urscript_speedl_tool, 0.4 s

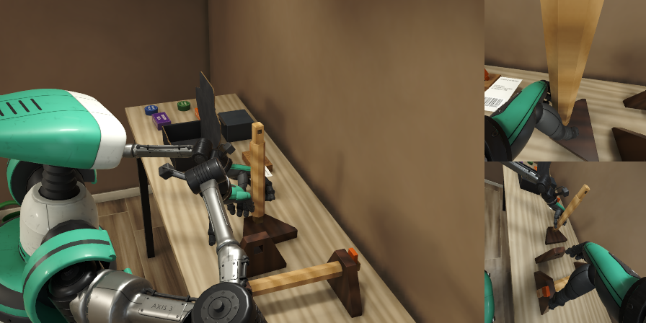R -39 759 1006, 0 100 1, 41 -1 91, 96, tips 15 -12 123, 21 106 124, 4 106 125, -13 107 122, -28 104 102. L 54 918 1332, 41 77 -50, -75 -3 -66, 68, tips 15 -5 124, 21 -88 125, 4 -89 125, -12 -89 122, -27 -89 109. Base. Camera 1022, 0 51 86, 100 0 0

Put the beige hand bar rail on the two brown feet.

speedl(in_tool([0.000, 0.000, 0.000, 0.00, 0.00, 0.00]), a=5) # right
rq_move(0) # right
set_thumb([0.000, 0.000, 0.000]) # right
set_index([0.000, 0.000, 0.000]) # right
set_middle([0.000, 0.000, 0.000]) # right
set_ring([0.000, 0.000, 0.000]) # right
set_little([0.000, 0.000, 0.000]) # right
speedl(in_tool([-0.024, 0.001, -0.023, -0.23, 0.69, 0.13]), a=5) # left
rq_move(75) # left
set_thumb([0.000, 0.000, 0.000]) # left
set_index([0.000, 0.000, 0.000]) # left
set_middle([0.000, 0.000, 0.000]) # left
set_ring([0.000, 0.000, 0.000]) # left
set_little([0.000, 0.000, 0.000]) # left
set_base([0.000, 0.000, 0.000])
